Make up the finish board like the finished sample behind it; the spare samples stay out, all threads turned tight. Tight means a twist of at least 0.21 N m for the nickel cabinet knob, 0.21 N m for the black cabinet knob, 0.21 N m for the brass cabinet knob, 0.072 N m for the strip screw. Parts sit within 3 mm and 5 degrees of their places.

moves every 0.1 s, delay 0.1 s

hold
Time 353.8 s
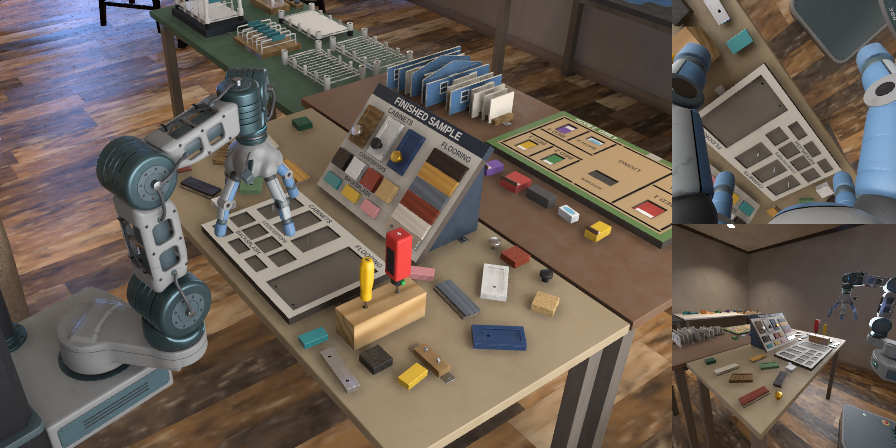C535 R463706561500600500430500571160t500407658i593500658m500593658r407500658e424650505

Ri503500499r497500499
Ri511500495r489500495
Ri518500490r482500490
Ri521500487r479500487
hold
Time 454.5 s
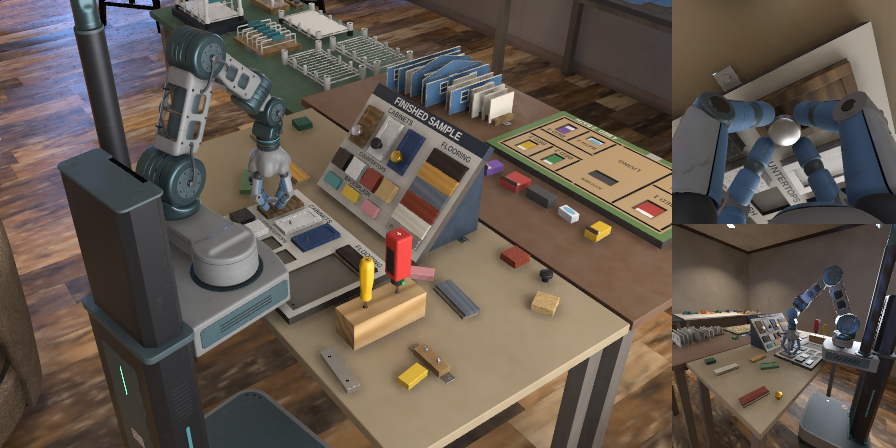C535 R459767662500600500586500450032t500474657i526500657m500526657r473500658e430650622

R499500500500439500500t500499500r500500499e498501499
R500500500500439500500
R500500500500439500500
R501500500500440500500
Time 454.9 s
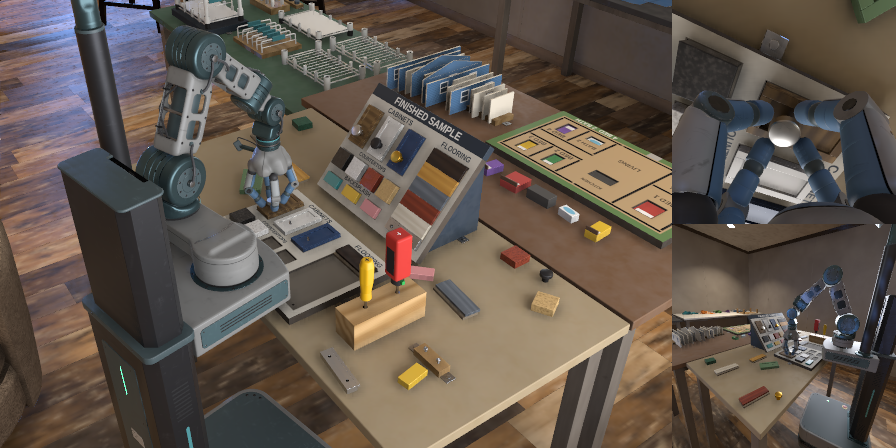C535 R459767662500600500593500536034t500473658i527500658m500527657r473500657e430650622

R501500500500440500500
R499500500500439500500
R500500500500439500500
R500500500500439500500e499500499
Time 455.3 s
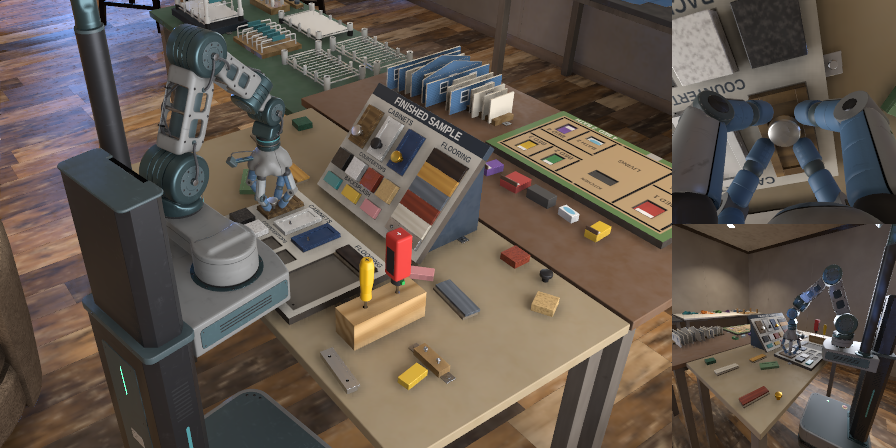C535 R459767662500600500531500595035t500473658i527500658m500527657r473500657e431649623

R501499500500440500500
R500499500500440500500
R500500500500439500500
R500500500500439500500
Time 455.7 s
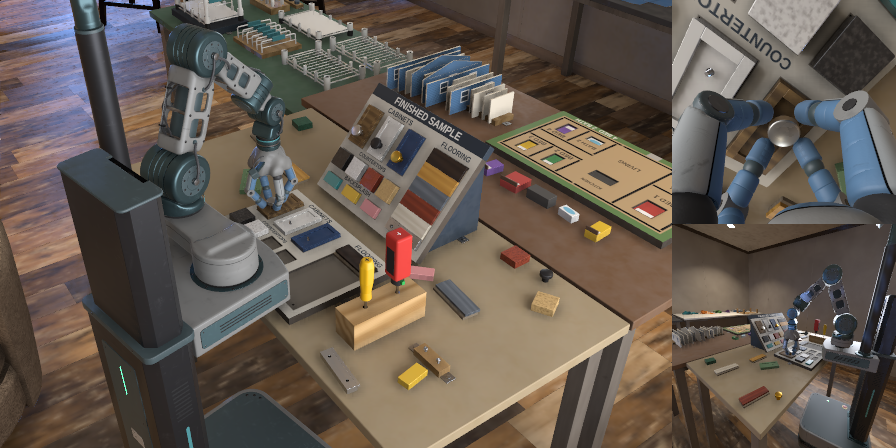C535 R460767662500600500445500583035t500473658i527500658m500527657r473500657e431649623

R500500500500440500500e499501500
R500500500500440500500
R499500499500439500500
R501500500500439500500
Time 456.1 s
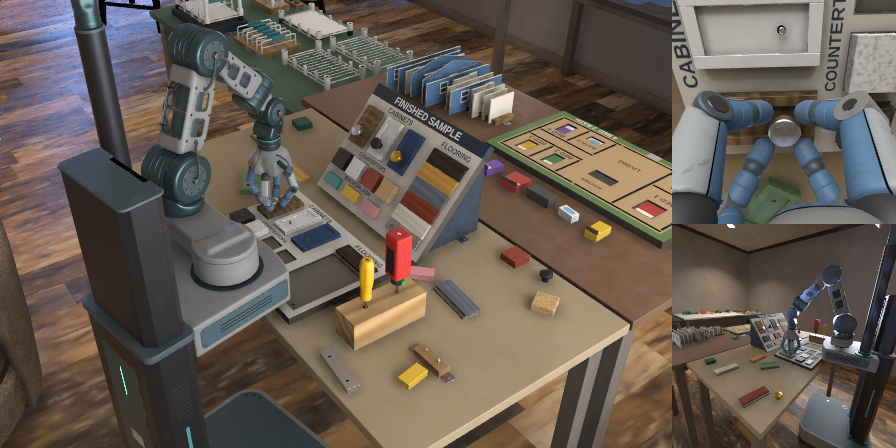C535 R459767662499600500400499509035t500473658i527500658m500527657r473500657e431649623

R501500500500443500500
R500500500500464500500
hold
R500500500501498500500
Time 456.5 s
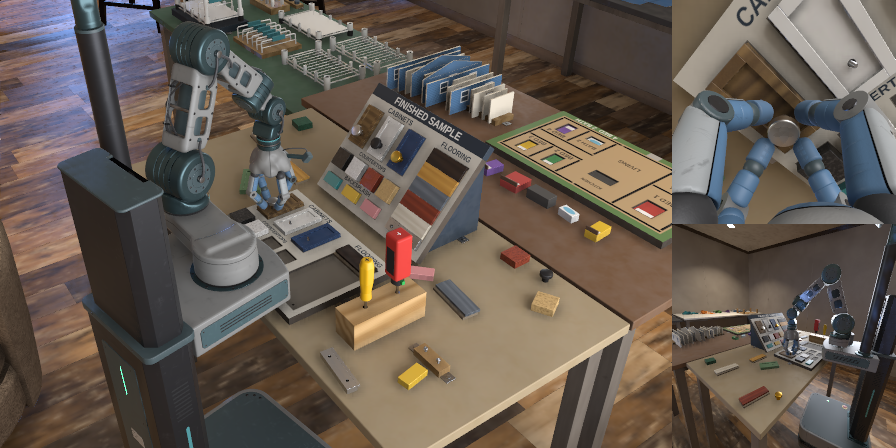C535 R460767662500600500421499439035t500473658i527500658m500527657r473500657e432648624

hold
hold
R500500500500502500500t500505500i495500500m500495500r504500500
R500500500500508500500
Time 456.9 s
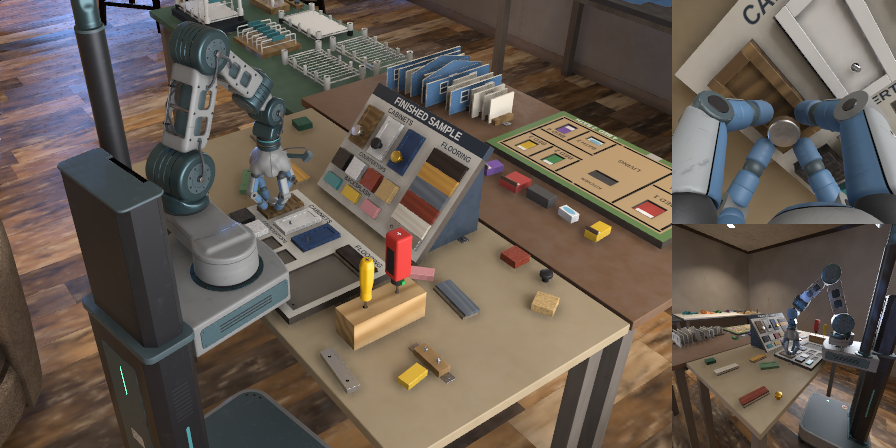C535 R460767662500600500422500437035t500473658i527500658m500527657r473500657e432648623

R500500499499528500500t500505500i495500500m500495500r504500500
R500500500499548500500t500501500m500499500r504500500
R500500500500558500500t500503499i496500499m500496499r503500499
R500500500500560500500t500508496i488500494m500488494r511500495e497502498
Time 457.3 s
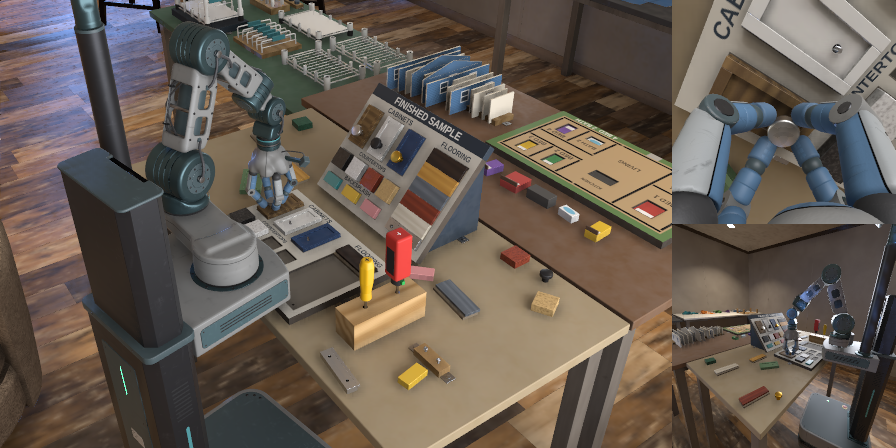C535 R460767662500600500404500471028t500477658i523500658m500523658r476500658e432648624

R500500500500561500500t500514493i481500490m500480490r518500491
R500500500500561500500t500515492i478500488m500478488r520500489
R500499500500561500500t500514493i480500489m500479489
R500499500500561500500r519500490
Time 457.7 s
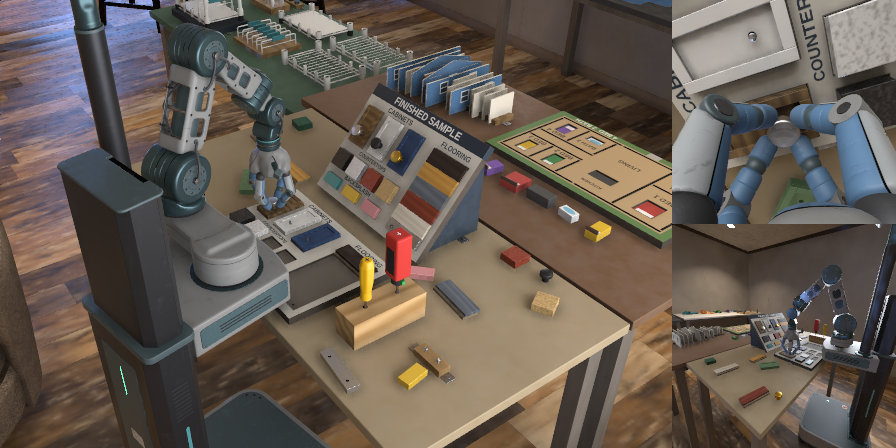C535 R460767662500600500417500556024t500479657i521500657m500522657r478500657e431649623

R500499500500561500500t500513494
R500499500500561500500e497503498
R500499500500560500500
R500499500500560500500
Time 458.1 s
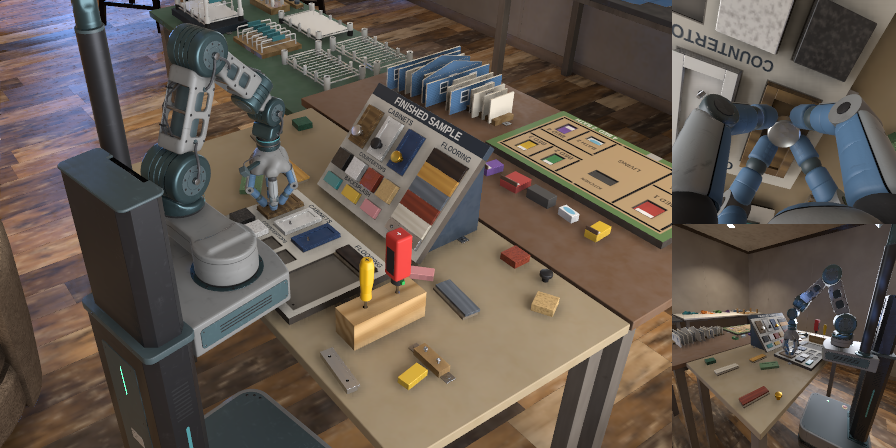C535 R459767662500600500493500600024t500479657i521500657m500522657r478500657e430649623

R501499500500561501500
R500499500500561500500
R500499499500561500500
R500499499500561500500
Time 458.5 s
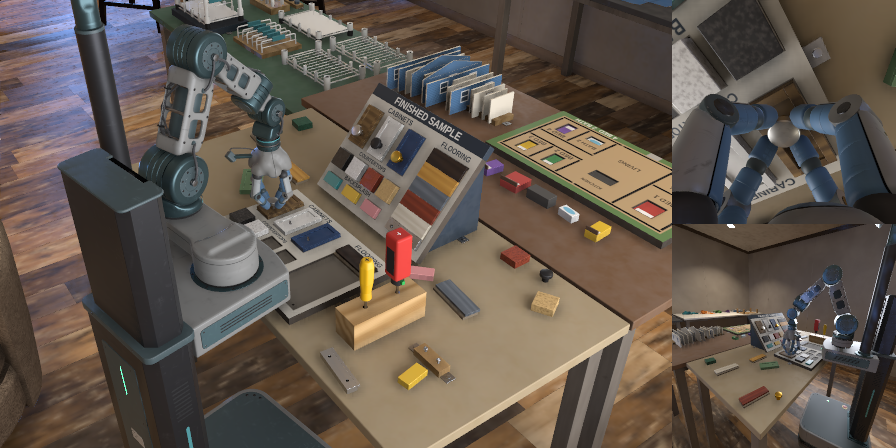C535 R459767662500600500573500568024t500479657i521500657m500522657r478500657e430649623

R500499499500561501500
R500499499500561500500
R500499499500561500500e497503498
R500499499500561500500
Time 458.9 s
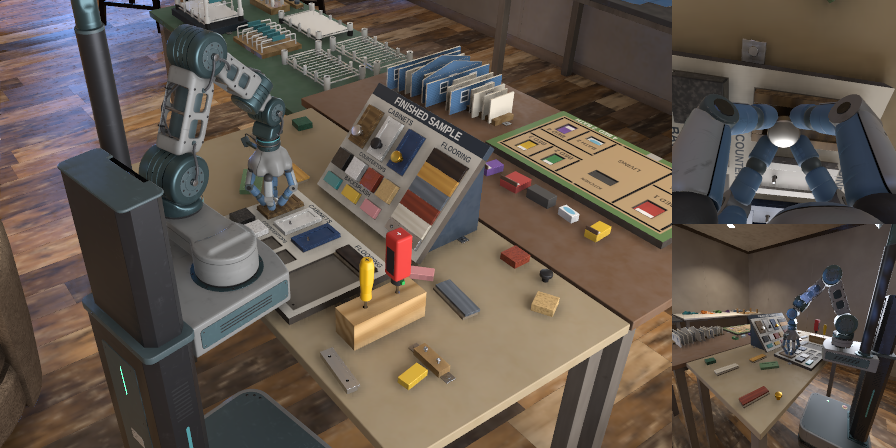C535 R460768662500600500599500486024t500479657i521500657m500522657r478500657e430649623

R500499499500560500500
R500499499500560500500
R500499499500561500500
R500499499500561500500
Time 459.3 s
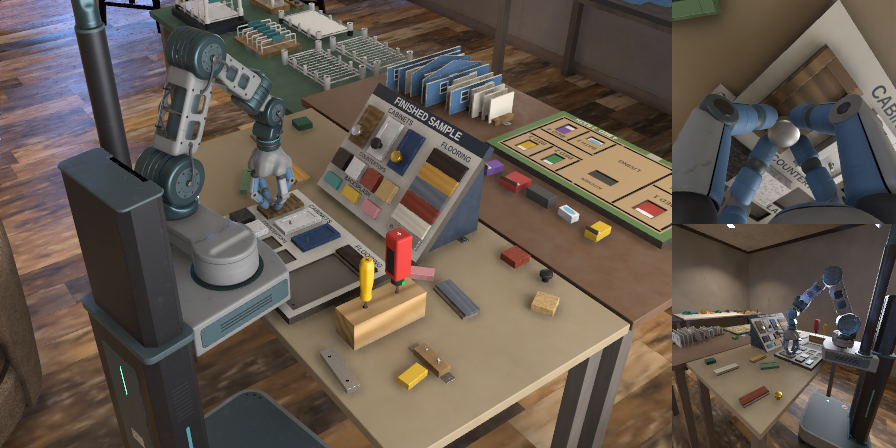C535 R460768662500600500551500414024t500479657i521500657m500522657r478500657e430650622

R500499499500561500500
R500499499500557500500e498503498
R500499500500536500500
R500499500500513500500
